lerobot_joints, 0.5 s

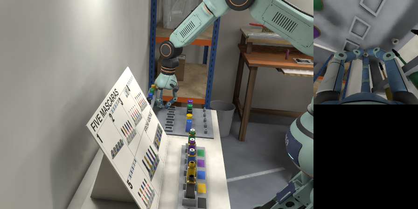R joints 23 49 81 8 39 -30, 541 -235 15, 8 0 -100, 100 2 8, 11, tips 0 -14 146, 12 6 146, -12 6 146. Torso joints 280. Base. Camera 430 977 559, 10 -91 -41, -99 -13 4
{"j1.pos": 23.2, "j2.pos": 49.5, "j3.pos": 81.1, "j4.pos": 7.7, "j5.pos": 38.5, "j6.pos": -29.8, "grip.pos": 8, "thumb_x.pos": 0.0, "thumb_y.pos": -13.6, "thumb_z.pos": 145.7, "index_x.pos": 11.6, "index_y.pos": 6.1, "index_z.pos": 146.1, "middle_x.pos": -11.8, "middle_y.pos": 6.5, "middle_z.pos": 146.3, "t1.pos": 280.0, "forward.pos": 0.0, "left.pos": 0.0, "turn_left.pos": 0.0}

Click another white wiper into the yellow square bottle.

{"j1.pos": 22.9, "j2.pos": 43.8, "j3.pos": 85.8, "j4.pos": 7.3, "j5.pos": 39.5, "j6.pos": -29.2, "grip.pos": 6, "thumb_x.pos": 0.0, "thumb_y.pos": -13.3, "thumb_z.pos": 146.3, "index_x.pos": 9.9, "index_y.pos": 5.6, "index_z.pos": 145.7, "middle_x.pos": -10.1, "middle_y.pos": 5.5, "middle_z.pos": 145.6, "t1.pos": 280.0, "forward.pos": -0.1, "left.pos": 0.0, "turn_left.pos": 0.0}
